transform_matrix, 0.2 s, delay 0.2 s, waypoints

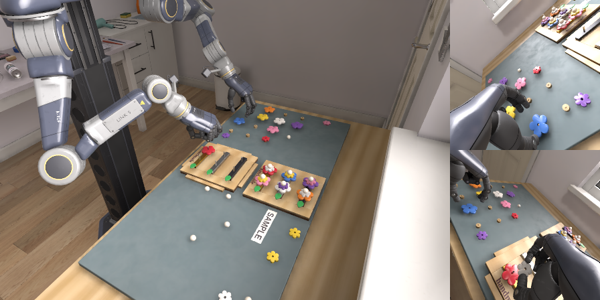R 364 14 91, -8 15 -99, 87 50 1, 10, tips 18 29 106, 18 64 108, 6 44 68, -10 41 60, -22 40 55. L 364 262 68, 1 0 -100, -100 4 -1, 48, tips 15 -15 124, 23 -78 126, 6 -78 126, -10 -41 66, -22 -39 59. Base. Camera 798 -617 614, -40 69 -60, 88 48 -3
right matrix: -0.494 0.865 -0.081 0.364 0.852 0.501 0.152 0.014 0.172 0.006 -0.985 0.091; gripper: 0.010; thumb: 0.018 0.029 0.106; index: 0.018 0.064 0.108; middle: 0.006 0.044 0.068; ring: -0.010 0.041 0.060; little: -0.022 0.040 0.055
left matrix: -0.038 -0.999 0.007 0.364 -0.999 0.038 0.003 0.262 -0.003 -0.007 -1.000 0.068; gripper: 0.048; thumb: 0.015 -0.015 0.124; index: 0.023 -0.078 0.126; middle: 0.006 -0.078 0.126; ring: -0.010 -0.041 0.066; little: -0.022 -0.039 0.059
base: 0.000 0.000 0.000

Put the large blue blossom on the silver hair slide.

right matrix: -0.482 0.873 -0.078 0.365 0.859 0.488 0.154 0.024 0.172 0.007 -0.985 0.079; gripper: 0.000; thumb: 0.018 0.031 0.105; index: 0.019 0.061 0.107; middle: 0.006 0.044 0.066; ring: -0.010 0.042 0.058; little: -0.022 0.040 0.053
left matrix: -0.038 -0.999 0.008 0.363 -0.999 0.038 0.003 0.261 -0.004 -0.007 -1.000 0.069; middle: 0.006 -0.078 0.125; ring: -0.010 -0.041 0.065; little: -0.021 -0.039 0.059
base: -0.001 0.000 0.000
